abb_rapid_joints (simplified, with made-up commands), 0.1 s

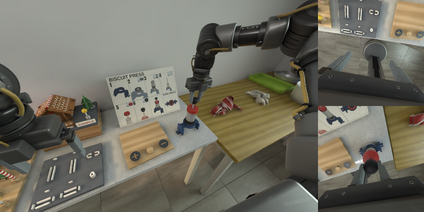R joints 129 38 -131 98 -71 28 -35, 536 -355 1074, 0 0 -100, -2 -100 0, 36. L joints 142 29 -105 137 -62 38 -158, 343 174 1153, 0 0 -100, 0 -100 0, 110. Torso joints 735. Base. Camera 131 -27 1441, 73 -24 -64, -31 -95 0
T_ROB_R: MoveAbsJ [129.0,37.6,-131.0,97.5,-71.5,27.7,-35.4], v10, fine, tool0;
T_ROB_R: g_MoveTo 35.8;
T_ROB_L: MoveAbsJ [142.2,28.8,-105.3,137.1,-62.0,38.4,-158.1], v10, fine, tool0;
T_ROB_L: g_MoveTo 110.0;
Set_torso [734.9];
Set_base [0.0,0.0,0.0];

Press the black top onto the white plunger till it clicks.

T_ROB_R: MoveAbsJ [128.3,37.6,-131.1,97.4,-71.0,27.1,-35.4], v30, fine, tool0;
T_ROB_R: g_MoveTo 25.8;
T_ROB_L: MoveAbsJ [142.1,28.6,-105.4,136.8,-62.1,38.4,-158.3], v20, fine, tool0;
Set_base [-0.2,0.0,0.0];
